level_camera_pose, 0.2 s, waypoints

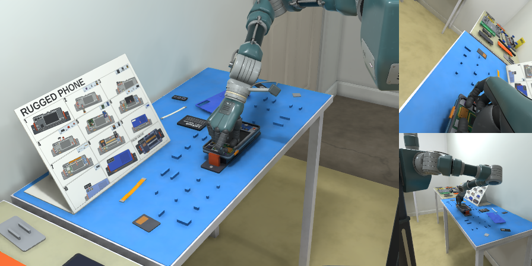R 51 762 1211, -2 100 -3, -59 -3 -81, 10, tips 18 29 106, 18 63 107, 6 45 63, -10 42 56, -22 42 51. Base. Camera 799, -2 50 86, 100 3 0
R513691553498600497441497419010t500500500i500500500m500500500r500500500l500500500 B500500500

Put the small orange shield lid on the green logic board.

R513686553494600492442490419011t500499500i499503501m500500501r500499501 B500499500
